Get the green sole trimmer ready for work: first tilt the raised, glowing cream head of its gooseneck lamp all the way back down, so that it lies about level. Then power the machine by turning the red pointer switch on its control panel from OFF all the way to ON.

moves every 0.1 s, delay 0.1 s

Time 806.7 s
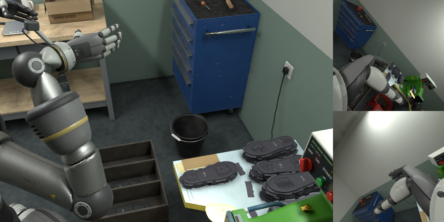C541 R456585425505513599599488496080t513490603i518589604m503590605r489590602l476588586e456650349 L378604493574519436443468424081t513510603i518411604m503411605r489410602l476412586e283651506

hold
R500503500 L500503500
R501509501e500508499 L501510501e496506501
R501517502e501515499 L501518502e495512503
R501525503e502523501 L501525502e495518504
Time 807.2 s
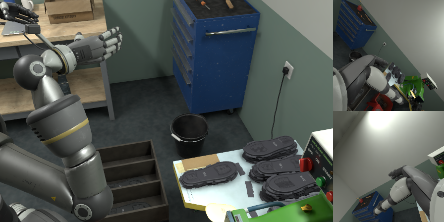C541 R456588426505513599599488496080t513490603i518589604m503590605r489590602l476588586e456652349 L378608493574520436443468424081t513510603i518411604m503411605r489410602l476412586e282653506

R502529503499500501500e502529505 L501529502499500500500e495522504
R502526501e503525506 L501526501e498522505
R501521500e504522505 L501521501e500520507
R500520501e505520505 L500520501e501519508
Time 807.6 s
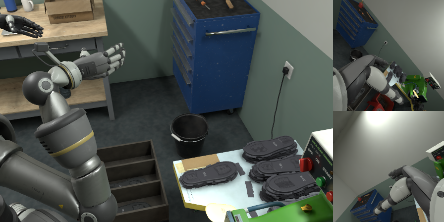C541 R457599426505514599599489496080t513490603i518589604m503590605r489590602l476588586e457663351 L379619493574519436443467424081t513510603i518411604m503411605r489410602l476412586e280662508

R503524505499500500500e505522506 L500521500e501520509
R507529510497500501500e505523507 L499520499e502519510
R508526512497500502500e506518506 L499514498e504516512
R505515508e505509503 L498505497501500500500e503507509
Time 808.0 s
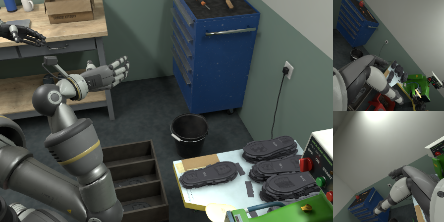C541 R459611430505517598599490497080t513490603i518589604m503590605r489590602l476588586e459673354 L379628493574519436443467424081t513510603i518411604m503411605r489410602l476412586e280671512

Re502502501 L498499497
hold
hold
hold
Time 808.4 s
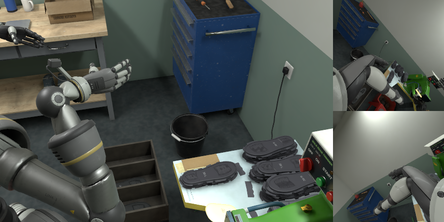C541 R459612430505517598599490496080t513490603i518589604m503590605r489590602l476588586e460675354 L378627492575520436443468424081t513510603i518411604m503411605r489410602l476412586e282672515

R503503501499500501500
R510507498497502502500t500503501i500497501m500496500r500496500l500497501
R519513496495505504500t500507501i500493501m500493500r500493500l500495503
R530522495492509507500t500510501i500490501m500490500r500490500l500493504
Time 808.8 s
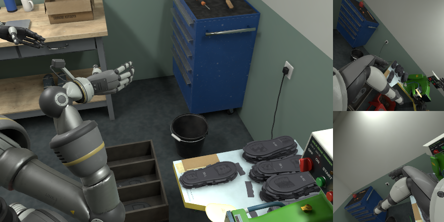C541 R462615430507520598600492495080t513491604i518587605m503587605r490587602l476586587e460676355 L378628492574520436443468424081t513510603i518411604m503411605r489410602l476412586e281672515

R538528493491512508500t500506500m500490500r500490500l500494503
R540530491490513509500t500504500i500496500m500495500r500495500l500498501
R539530489490513509500t500501500i500501500m500499500r500497500l500497501
R537530487490514508500t500513501i500494501m500497500
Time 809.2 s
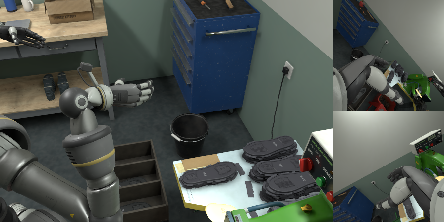C541 R479627427520535592598503478065t513500604i518578606m503577605r490577602l476580590e458680354 L378628492574520436443468424081t513510603i518411604m503411605r489410602l476412586e281672515

R536531486491514508500t500501500i500499500m500499500l500501500
R534530485491514508500t500503500m500499500l500499500
R533530484491515508500t501515499i500493500m500495500
R532530483491515507500t500499500i500501500m500499500e494496486
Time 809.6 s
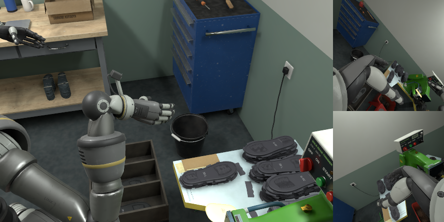C541 R495641420532550580590509458058t513505605i518576606m503576605r490576602l476578590e456683351 L378628493574520436443468424081t513510603i518411604m503411605r489410602l476412586e281672515

R531530482491515506500i500501500m500501500e494493484
R529529480491515505500i500503499e495489483
R527529481491516505500e497489487
R526528481491516504500e497487487
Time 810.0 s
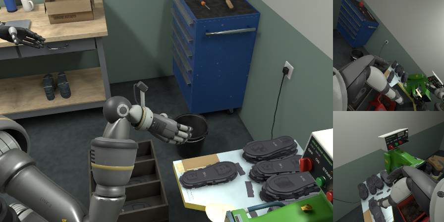C541 R508654412544563564577510437059t513504605i518575605m503576605r490576602l476577590e454680345 L378628492574520436444468424081t513510603i518411604m503411605r489410602l476412586e281672515

R524527479491516503500e498488490
R522527478491516502500e499489492
R522527479490515501500e500486493
R520526479489515500500e501486495
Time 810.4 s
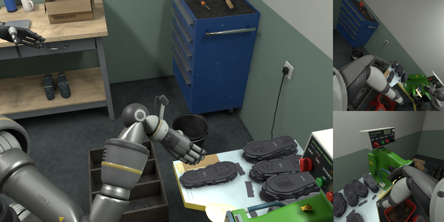C541 R519666402554573543560503420059t513503605i518576605m503576605r490576602l476577590e453676341 L378628493574520436444468424081t513510603i518411604m503411605r489410602l476412586e281672515

R518525478489515500500e502485497
R516524479488514499500e503483498
R514524480487513498500e504483500
R512523481486512498500
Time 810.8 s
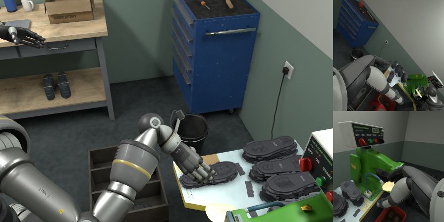C541 R527677392561577517542487410059t513503605i518576605m503576605r490576602l476577590e454669339 L378628492574520436443468424081t513510603i518411604m503411605r489410602l476412586e281672515

R510520482486511498500
R507517484486509498500
R505515487487507498500
R504512490490505498500
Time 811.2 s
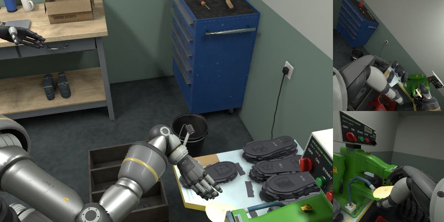C541 R531686384565576492527467410059t513503605i518576605m503576605r490576602l476577590e456663341 L378628492574520436443468424081t513510603i518411604m503411605r489410602l476412586e281672515

R503508493492503499500
R501504496495502499500
hold
R500500500
